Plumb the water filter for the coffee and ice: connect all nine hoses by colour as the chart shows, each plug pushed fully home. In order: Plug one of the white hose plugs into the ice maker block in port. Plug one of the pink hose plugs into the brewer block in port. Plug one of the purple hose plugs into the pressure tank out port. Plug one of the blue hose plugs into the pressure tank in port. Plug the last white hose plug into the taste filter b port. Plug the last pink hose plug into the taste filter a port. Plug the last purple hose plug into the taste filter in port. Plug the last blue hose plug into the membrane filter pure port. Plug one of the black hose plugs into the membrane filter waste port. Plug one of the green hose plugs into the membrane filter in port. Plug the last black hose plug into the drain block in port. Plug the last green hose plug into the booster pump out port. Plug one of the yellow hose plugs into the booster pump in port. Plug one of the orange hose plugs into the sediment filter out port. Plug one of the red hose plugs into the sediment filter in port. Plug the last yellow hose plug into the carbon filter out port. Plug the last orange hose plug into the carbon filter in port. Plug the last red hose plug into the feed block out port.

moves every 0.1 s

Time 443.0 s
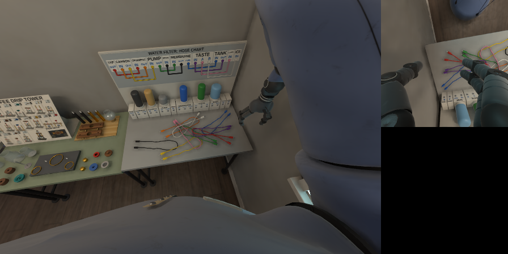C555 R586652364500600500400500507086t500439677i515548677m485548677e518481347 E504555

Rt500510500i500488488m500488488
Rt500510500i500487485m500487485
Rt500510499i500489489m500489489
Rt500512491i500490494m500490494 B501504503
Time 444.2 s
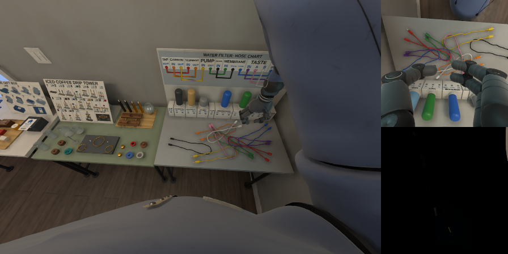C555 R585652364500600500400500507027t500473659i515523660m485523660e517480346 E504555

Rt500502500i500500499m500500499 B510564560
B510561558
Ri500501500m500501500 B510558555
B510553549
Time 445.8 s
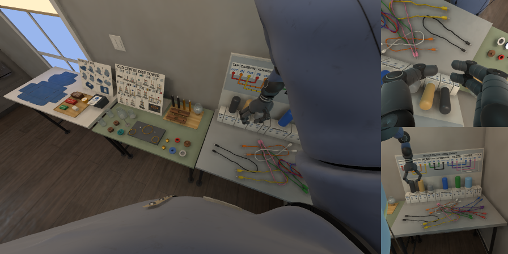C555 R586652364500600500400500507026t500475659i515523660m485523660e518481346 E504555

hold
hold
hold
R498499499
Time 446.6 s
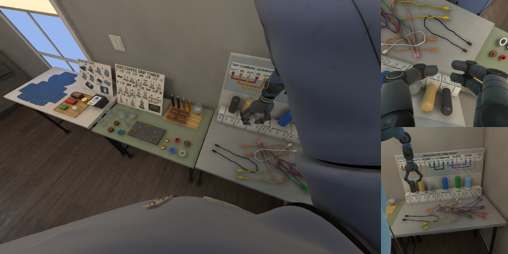C555 R588654364501600500400501507026t500475659i515523660m485523660e519482347 E504555

R507504497501501498500
R508505496
R509506496501500498500e502514508
R511508496501501497500e501515508
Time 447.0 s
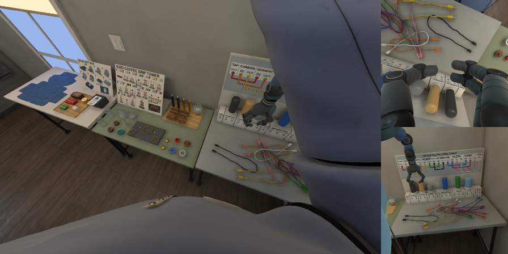C555 R592657363504600501400504508026t500475659i515523660m485523660e519485350 E504555

R513508496501501497500e503516509
R514508495501501497500e505516509
R516510494501501497500e505518510
R518511494501501496500e505520510
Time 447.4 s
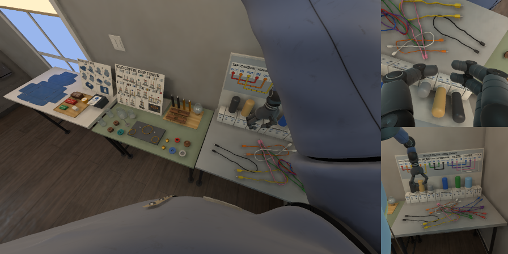C555 R599661362507600502401507510026t500475659i515523660m485523660e521492353 E504555

R518511493501500496500e504520510
R519511492501500496500e504520510
R521511492501501495500e504522510
R523512491501501495500e504525511
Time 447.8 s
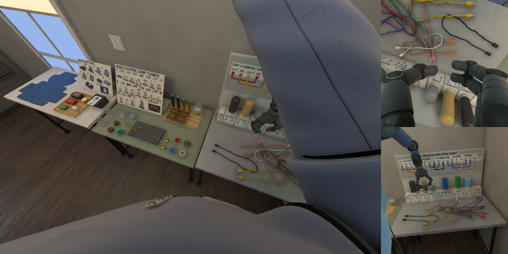C555 R608666359513599503401513510026t500475659i515523660m485523660e523500357 E504555

R524512490501500495500e504527511
R525512489501500494500e504527510
R526512488501500494500e505528510
R527511488501499494500e505530510
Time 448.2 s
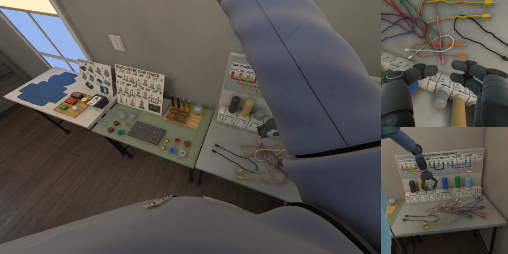C555 R621674354521598504403521511026t500475659i515523660m485523660e525511361 E504555

R528512487501499493500e505532509
R529511485501499493500e505533508
R530510485501499493500e505534508
R530509485501498492500e505535507
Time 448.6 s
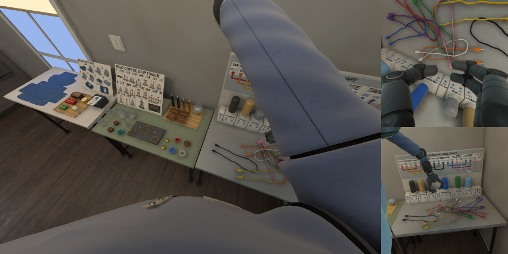C555 R635679348531595505405530509026t500475659i515523660m485523660e528524365 E504555

R531509484501498492500e504536506
R531509483501497492500e503539505
R531507483500497492500e505539505
R531505483500497492500e505538504
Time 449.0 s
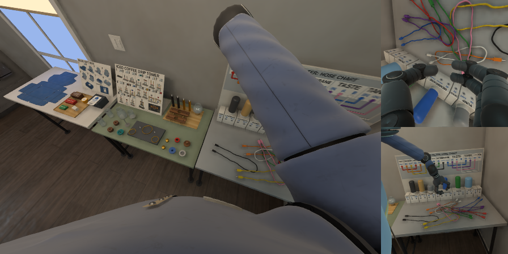C555 R650683341540591507409540505026t500475659i515523660m485523660e530540368 E504555

R531505483500496492500e505540503
R531505481500495491500e505541501
R531502482500495491500e504540500
R530502482500495492500e505544498
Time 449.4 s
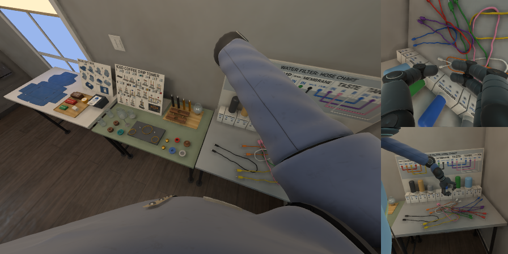C555 R663685335549587510413549499026t500475659i515523660m485523660e533556368 E504555

R529501483499494492500e504543497
R528499483499494491500e504541495
R527498484499493491500e504543493
R526497484499493492500e504544492
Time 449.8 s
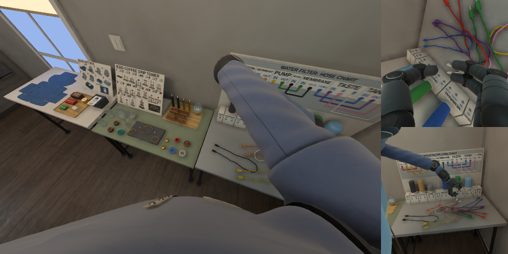C555 R676685328558581513420559490026t500475659i515523660m485523660e535574367 E504555

R525497485499492492500e504544491
R524496486498492492500e505543489
R523496487498492493500e505543488
R521495489498491493500e505541487
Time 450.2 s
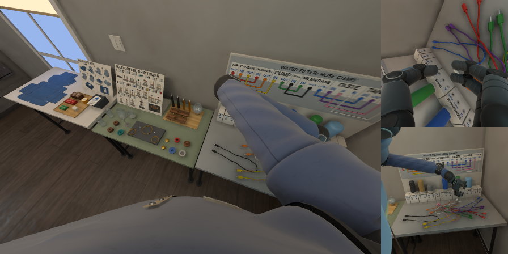C555 R688684323564575518428566479026t500475659i515523660m485523660e537592363 E504555

R519495489498490493500e504541486
R517495490498490494500e504542484
R515495491497490494500e504541482
R514495492497490494500e504538482
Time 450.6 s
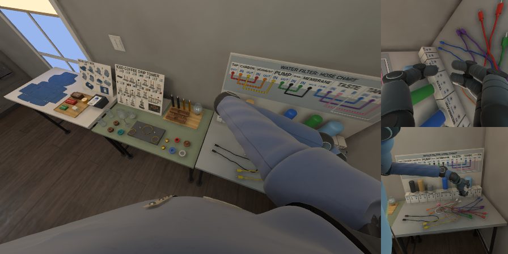C555 R696683319567570525438571466026t500475659i515523660m485523660e539609356 E504555

R512495493497490495500e505538481
R510495494497489495500e505536480
R509495495497489495500e505535479
R508495496497489496500e506533479
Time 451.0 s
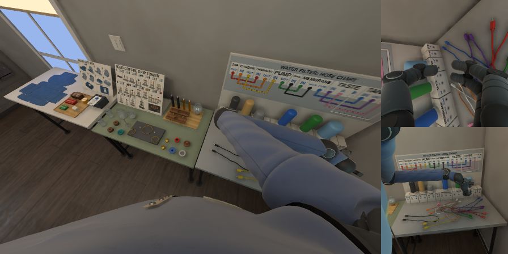C555 R702681317566567533451572451026t500475659i515523660m485523660e540625347 E504555

R506496497497489496500e506531478
R505497498496488496500e505530478
R503497500496488497500e505529478
R501497502496488497500e505526479
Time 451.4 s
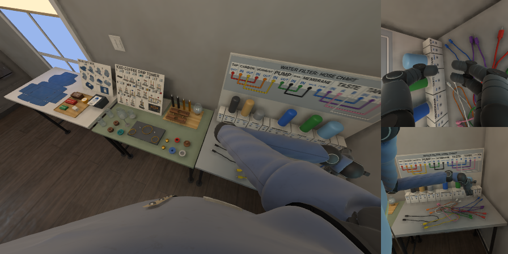C555 R704681317563567539462571440026t500475659i515523660m485523660e542639337 E504555

R500498504496488497500e505523480
R499498505496487498500e506522480
R498498506495487498500e507519481
R496500506495487498500e506517482
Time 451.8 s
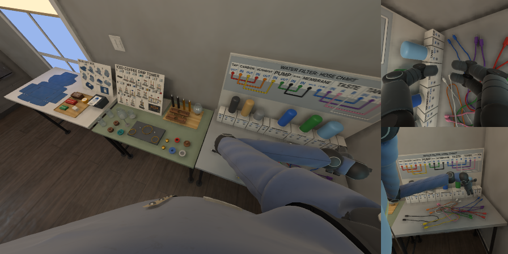C555 R703681320558568545477566429026t500475659i515523660m485523660e543651326 E504555

R495500507495486498500e505517483
R493501507495486498500e505515484
R492501508495487498500
R491501507495487499500
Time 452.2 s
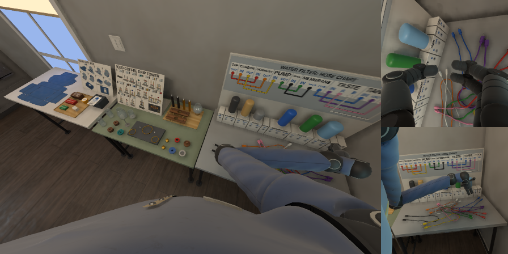C555 R700683324550571550494560420026t500475659i515523660m485523660e543660316 E504555

R490502506495487499500
R490504505495488499500
R489504506495488499500
R488505504495489500500
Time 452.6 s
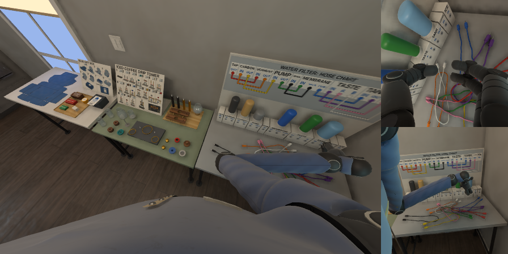C555 R696685327541575552510552415026t500475659i515523660m485523660e544666308 E504555

R489504504495489500500
R489505503495490500500
R489505502496491500500
R489504501496491500500
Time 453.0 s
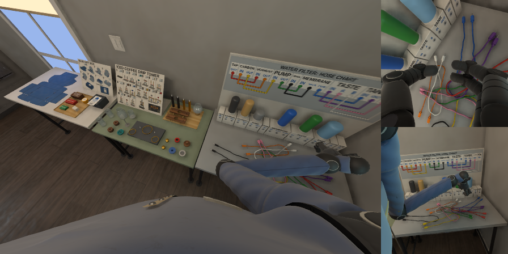C555 R690688329533580551525545414026t500475659i515523660m485523660e544671300 E504555

R490504501496492500500
R491504500497493500500
R491503500497494501500
R492503500497494501500
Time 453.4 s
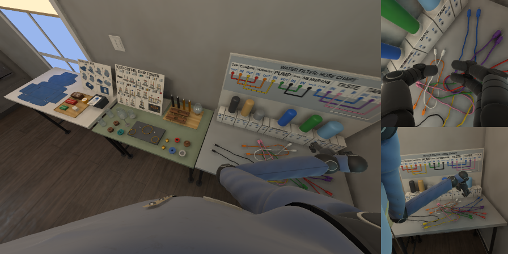C555 R687691330527583549533540415026t500475659i515523660m485523660e545674294 E504555

R493503498498495500500
R494501499499496500500
R494501500498497500500
R496501499498498500500
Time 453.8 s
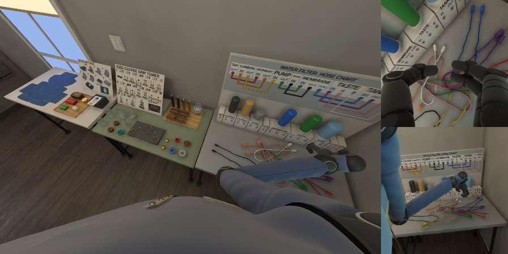C555 R684693330524584548538537415026t500475659i515523660m485523660e545676291 E504555

R497500498
R498499499500499500500
hold
R499498499
hold
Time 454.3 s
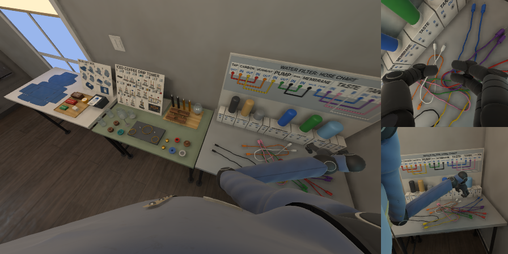C555 R684693330524585548539537416026t500475659i515523660m485523660e545676290 E504555

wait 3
R499498499
R500497499500499499500
R502495499499498498500
R504493498498498497500e508502497
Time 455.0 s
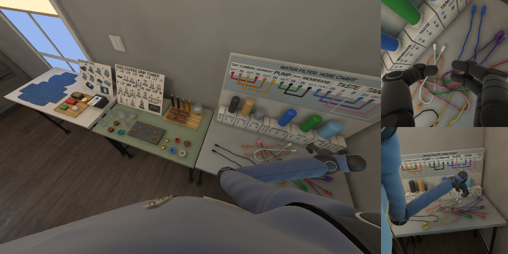C555 R684692330524584548540536416026t500475659i515523660m485523660e546676290 E504555

R505492498498497496500e510503496
R506490498498495496500e512504493
R508488498497494495500e514504490
R509486499496493493500e515505488
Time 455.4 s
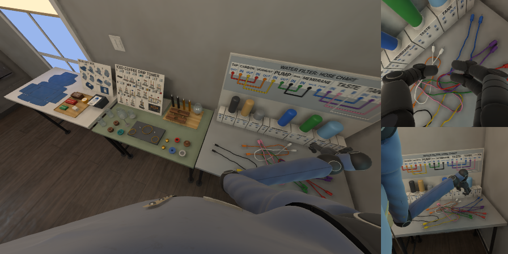C555 R688688329527585546549529418026t500475659i515523660m485523660e550678286 E504555

R509485499495492492500e516507486
R509483499494492492500e518507484
R509482500494491491500
R509482501493489490500
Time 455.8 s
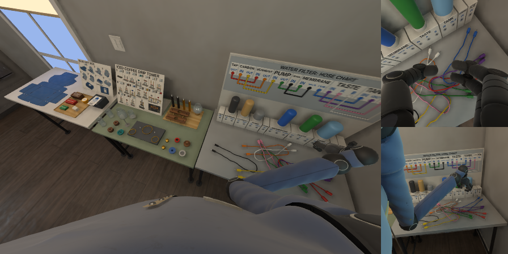C555 R693682329532585541562514423026t500475659i515523660m485523660e557682277 E504555

R508482501492488490500
R507482502492487490500
R505482503491486489500
R503482505490486488500
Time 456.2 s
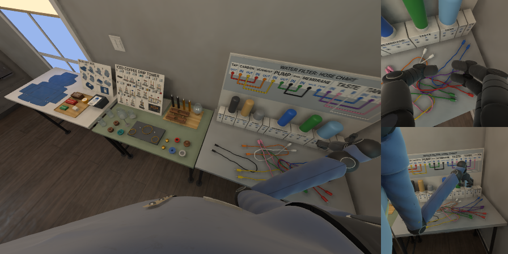C555 R696675330538585536577492436026t500475659i515523660m485523660e568685266 E504555

R501483505489485488500
R499485506488483488500
R496487507487482488500
R494489508487482488500
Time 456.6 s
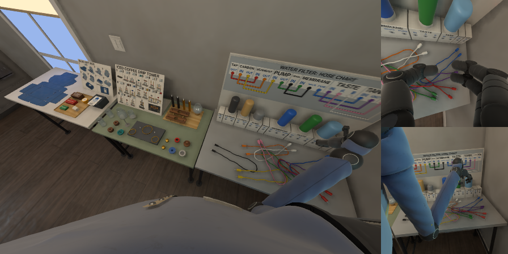C555 R696669333546584529586467461026t500475659i515523660m485523660e581686249 E504555

R494490508486482489500
R494492508486482489500e527495480
R493494509486482489500
R491497508485483490500
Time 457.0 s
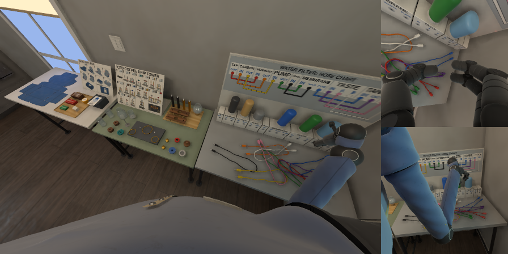C555 R694666337554581524584446494026t500475659i515523660m485523660e596684234 E504555

R489500506485483490500
R488504505484482491500
R487507503483482491500
R485510502483482491500
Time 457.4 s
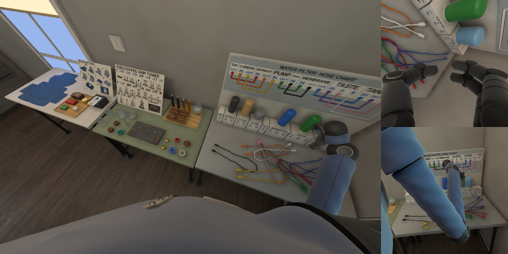C555 R690668340560578519573437526026t500475659i515523660m485523660e613677220 E504555

R484512499483482492500
R485514497483482493500
R487514495484484493500
R490513495485486493500
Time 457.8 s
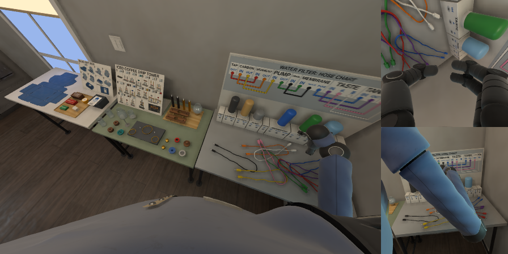C555 R683675339566573516550441564026t500475659i515523660m485523660e627668209 E504555

R493513494485487493500
R495513492485487494500
R495513491485488494500
R495514489486489495500
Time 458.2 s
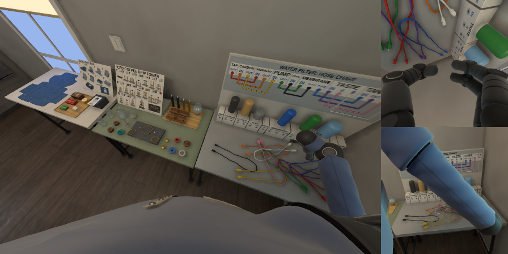C555 R681682336572568513529454584026t500475659i515523660m485523660e641657204 E504555

R496514488486489495500
R497514486486489495500
R498513485486490495500
R498513484487490495500
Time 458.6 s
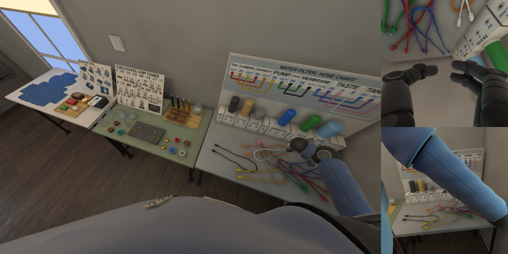C555 R680688330575565511512470594026t500475659i515523660m485523660e651647200 E504555

R498513484487491495500
R499512483487491496500
R500511483488492497500
R501510482489493496500
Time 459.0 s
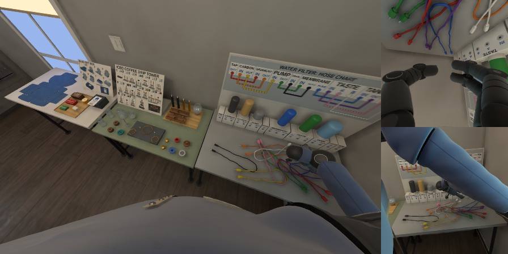C555 R680695322579561510495491599026t500475659i515523660m485523660e659637198 E504555

R500509483490494496500
R501507484490494497500
R501507484490494497500
R501506486492495497500
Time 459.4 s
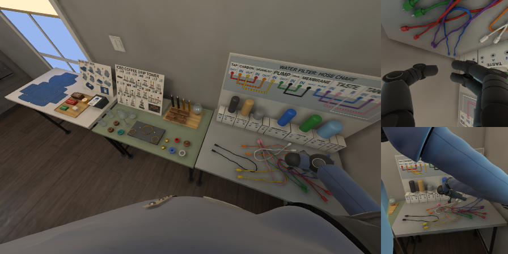C555 R681699315581557509484507599026t500475659i515523660m485523660e665629197 E504555

R502504487493496498500
R501504488493496498500
R501503490494497498500
R501501492496498499500
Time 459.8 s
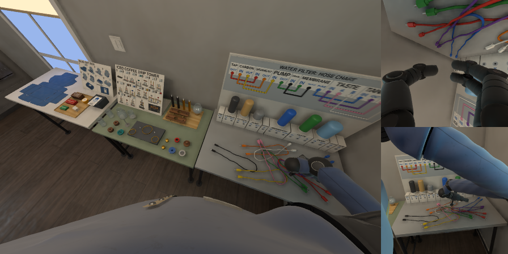C555 R682701311583555509478517596026t500475659i515523660m485523660e669624197 E504555

R500501492497498499500
R500500494497498499500
hold
hold
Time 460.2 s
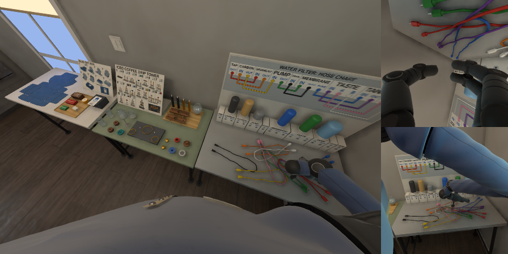C555 R682702308583555509476521595026t500475659i515523660m485523660e670622197 E504555

hold
hold
hold
R498498499
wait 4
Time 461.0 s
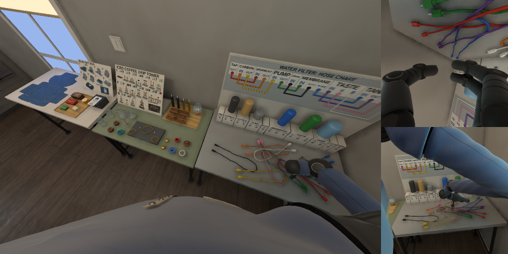C555 R682702308583555508476521595026t500475659i515523660m485523660e669622196 E504555

R498498500
R498498501
R497499502500499500500
R496500503500499501500
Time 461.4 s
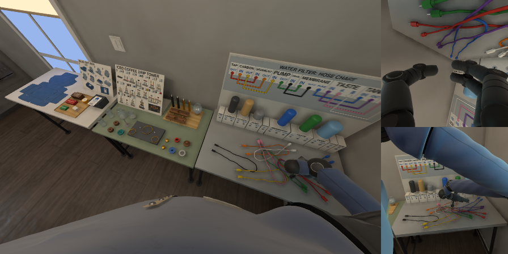C555 R682702309583555509475521595026t500475659i515523660m485523660e670622197 E504555

R496499505500499501500
R495499506500499501500
R495500506500498501500
R494501507500498502500
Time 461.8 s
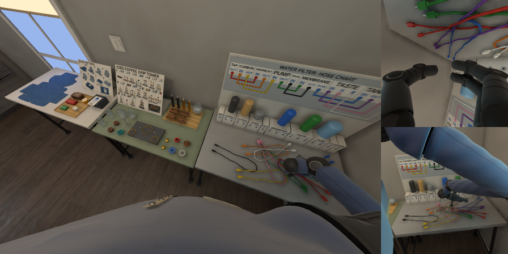C555 R680703312582556510474521594026t500475659i515523660m485523660e669623199 E504555

R493500508500497502500
R492500509500497502500
R492500510501497502500
R491501511500497502500
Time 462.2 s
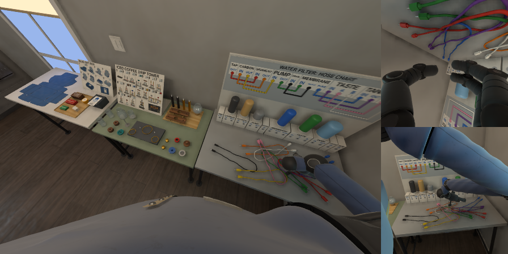C555 R677704317579559514468520593026t500475659i515523660m485523660e671623202 E504555

R491501512500497502500
R490501512500497502500
R490501512500496503500
R490501513500496503500
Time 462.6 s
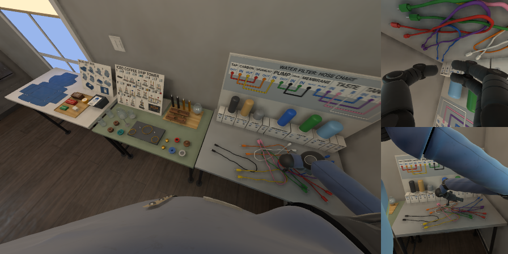C555 R673705322577561518464519591026t500475659i515523660m485523660e671624206 E504555

R490500514500496503500
R489500515500495503500
R488500515500495503500
R488500515500495503500
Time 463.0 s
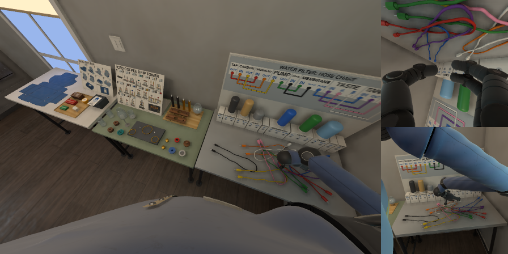C555 R668707330573565523456518588026t500475659i515523660m485523660e673622212 E504555

R488500515499495503500
R488499515499495503500
R487499515500495503500
R487498516499495503500
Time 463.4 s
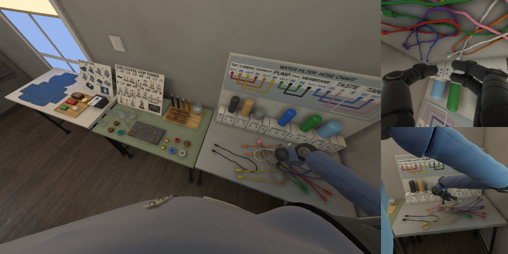C555 R663708337569567527450517585026t500475659i515523660m485523660e675621219 E504555

R487498516499494503500
R487499515499494503500
R489497515499494503500
R487498514499494504500e510484519
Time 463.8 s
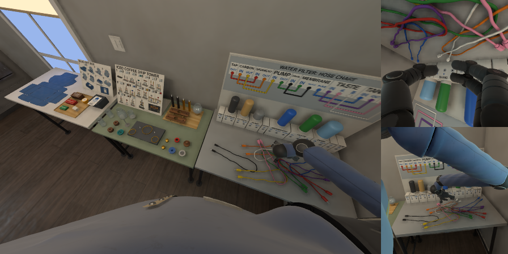C555 R658708345562571532441516579026t500475659i515523660m485523660e676619225 E504555

R488496514499494503500e510483520
R488497514498494503500e509484518
R488497513498494503500e508484517
R489496513498494503500e509483516
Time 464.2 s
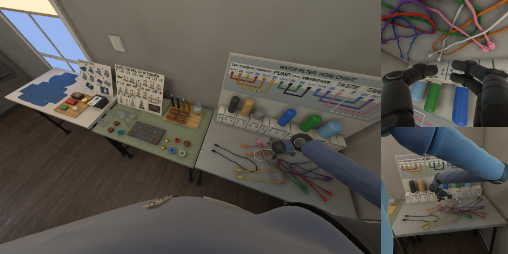C555 R653708351556574536433516573026t500475659i515523660m485523660e678615233 E504555

R490496512498494503500e508483515
R491495511498495503500e508483515
R491496510498495502500e508484514
R492496510498494502500e507483513
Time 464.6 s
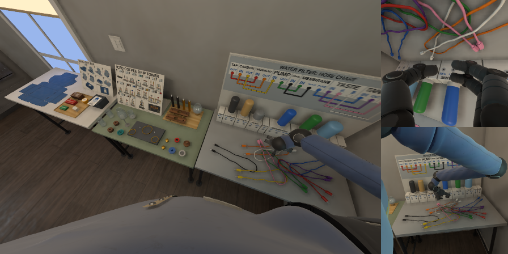C555 R649707357551577538427515566026t500475659i515523660m485523660e681610240 E504555

R493495509498494503500e506482512
R494495508497495503500e507482512
R494495507497495502500e506483512
R496495507497495502500e506483510
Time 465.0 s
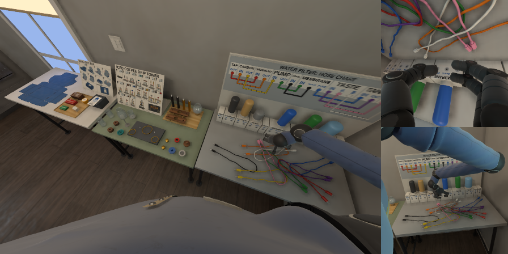C555 R646706361545580539421516559026t500475659i515523660m485523660e683604246 E504555

R497495505497495502500e506483509
R497495504497495502500e505483509
R497495504497495502500e505483508
R499494503497496502500e505482507
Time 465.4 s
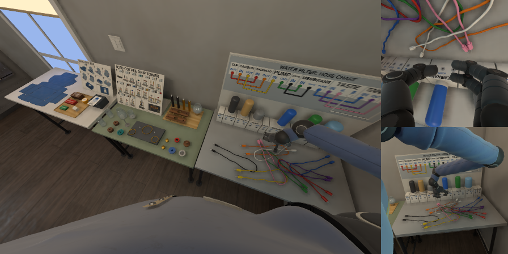C555 R646705363540583539416516552026t500475659i515523660m485523660e685598250 E504555

R500494502496496502500e506482507
R501494501496496502500e505483506
R502494500496496502500e505482505
R502494499496496502500e505483503
